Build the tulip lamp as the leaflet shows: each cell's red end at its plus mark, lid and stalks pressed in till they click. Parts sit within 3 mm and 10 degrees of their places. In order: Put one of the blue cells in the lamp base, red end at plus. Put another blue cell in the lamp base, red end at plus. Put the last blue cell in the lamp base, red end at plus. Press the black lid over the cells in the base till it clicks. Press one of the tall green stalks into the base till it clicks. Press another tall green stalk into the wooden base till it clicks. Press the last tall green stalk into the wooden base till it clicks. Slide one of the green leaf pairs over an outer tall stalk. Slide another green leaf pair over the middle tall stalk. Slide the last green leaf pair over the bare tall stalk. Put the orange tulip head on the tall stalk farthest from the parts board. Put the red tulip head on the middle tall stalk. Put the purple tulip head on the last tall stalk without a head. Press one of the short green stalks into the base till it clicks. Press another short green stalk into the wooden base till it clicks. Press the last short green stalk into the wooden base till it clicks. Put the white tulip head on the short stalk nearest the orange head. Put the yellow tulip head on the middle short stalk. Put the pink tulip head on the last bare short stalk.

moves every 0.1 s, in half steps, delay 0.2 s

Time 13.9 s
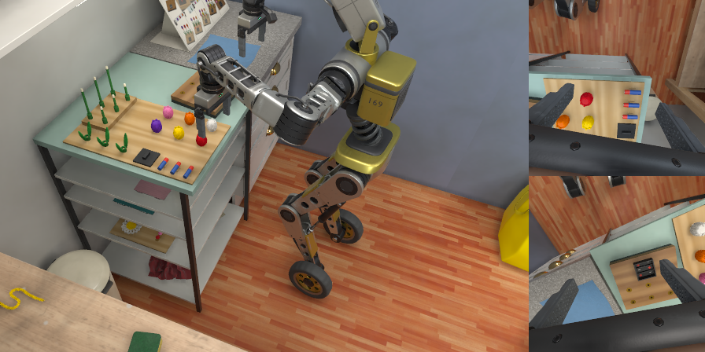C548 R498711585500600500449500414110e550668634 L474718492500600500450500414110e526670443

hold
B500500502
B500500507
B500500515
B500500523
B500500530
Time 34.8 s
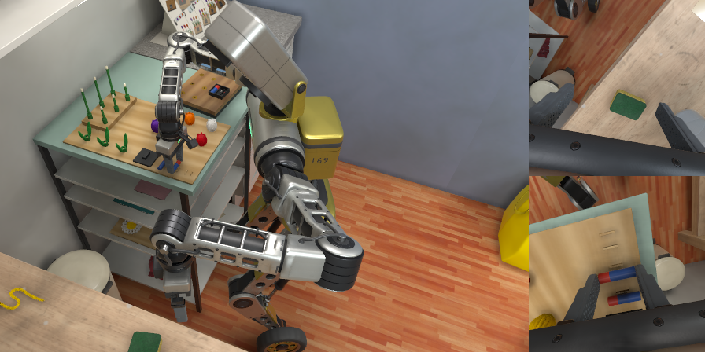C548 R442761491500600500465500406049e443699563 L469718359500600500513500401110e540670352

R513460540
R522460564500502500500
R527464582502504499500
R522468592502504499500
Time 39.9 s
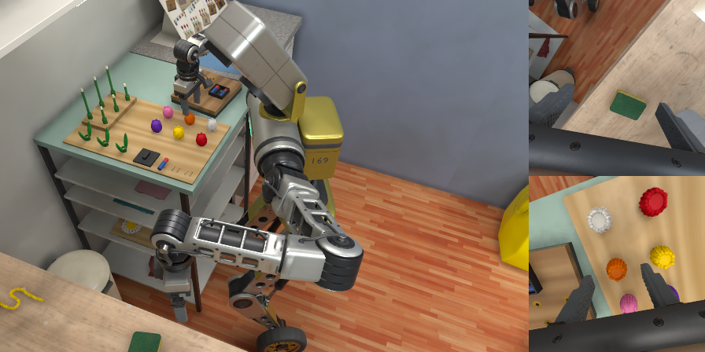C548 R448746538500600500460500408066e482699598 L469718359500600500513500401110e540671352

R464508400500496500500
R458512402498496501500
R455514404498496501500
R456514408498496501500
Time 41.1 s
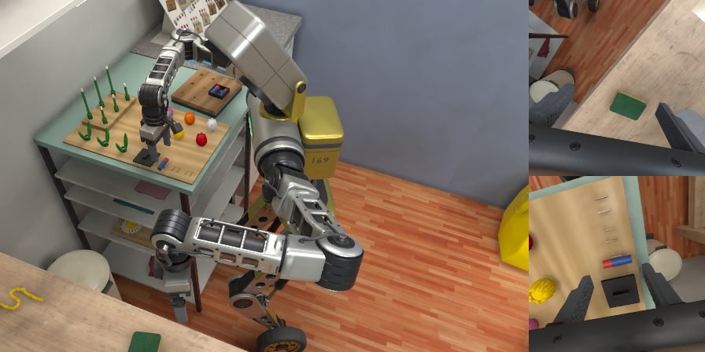C548 R431751495500600499465500406066e444698566 L469718359500600500513500401110e540671352

R500536500
R500550500
R500552500
R500540500
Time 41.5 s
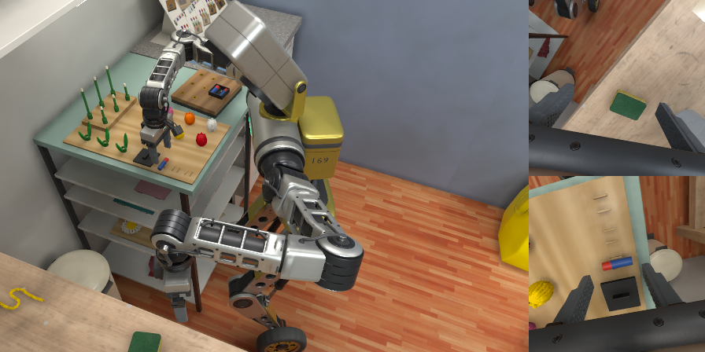C548 R431756495500600499465500406066e444702566 L469718359500600500513500401110e540671352

R500518500
hold
hold
R500500500500500500460
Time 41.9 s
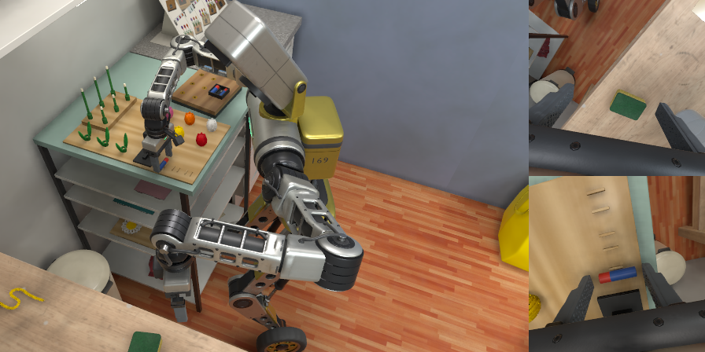C548 R431763495500600499465500406066e444704566 L469718359500600500513500401110e540671352

R498500501500500500460
R500500500500500500460
R500500500500500500490
R500498500500500500490
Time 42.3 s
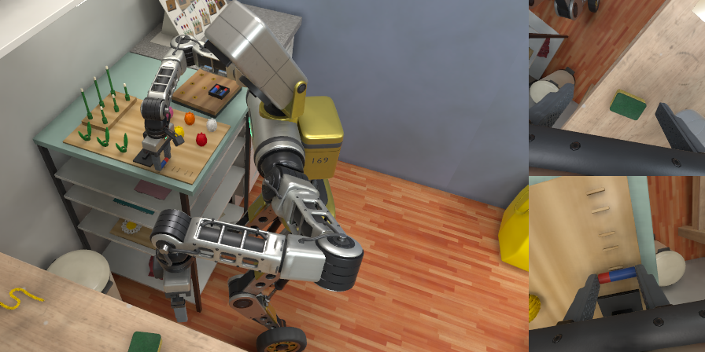C548 R431763495500600499465500406049e444704566 L469718359500600500513500401110e540671352

R500498500500500500490
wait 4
R500496500
R500490500
R500484500
R501480502500502500500
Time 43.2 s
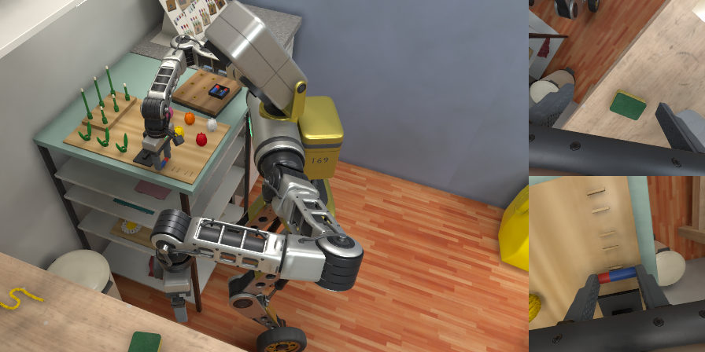C548 R431762495500600499465500406049e444704566 L469718359500600500513500401110e540671352

R506472515502516499500
R511464530502532499500
R520466546500546500500
R524472557500558500500
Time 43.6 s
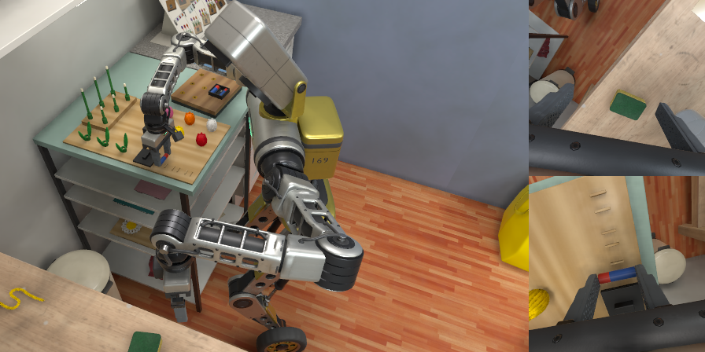C548 R432756498500600500454500411049e446701569 L469718359500600500513500401110e540671352

R525476561500564500500
R525476561500564500500e549484554 Le498500501
R526476563502564499500e552484553
R526478563502564499500e555492550
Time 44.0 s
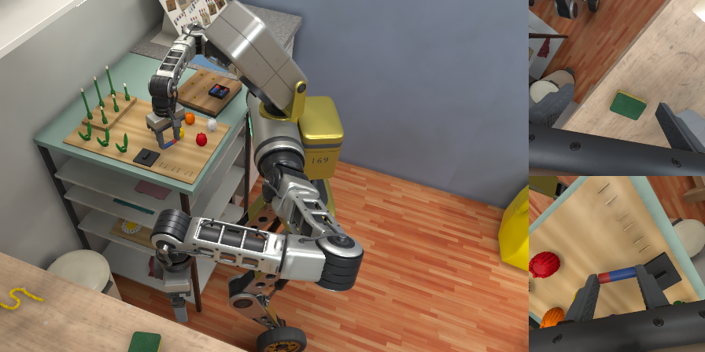C548 R437750509500600500422499437049e456698581 L469718359500600500513500401110e540671352

R525482561500564500500e561494547
R525486561500564500500
R525490561499564498500
R524494562499564498500
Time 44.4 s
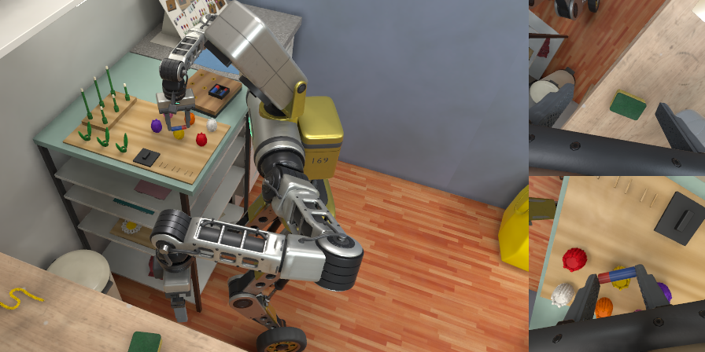C548 R443746523499600500402499482049e470697592 L469718359500600500513500401110e540671352

R518496564502564499500
R514498563502564499500
R514498563500564500500
R517500566500564500500
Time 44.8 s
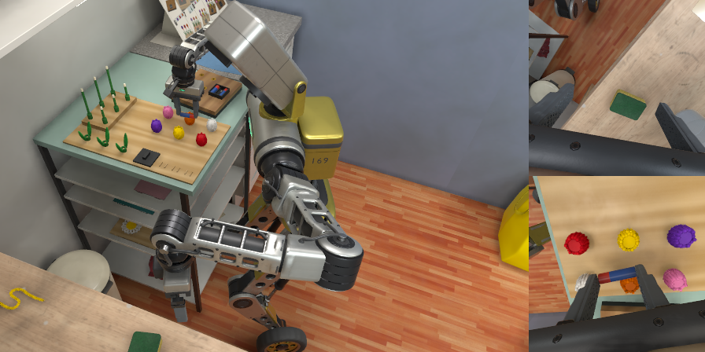C548 R448744539500600500407500537049e486698600 L469718359500600500513500401110e540671352

R519500568502564499500
R523500566502564499500
R529502564500564500500
R532504561500564500500e584510500
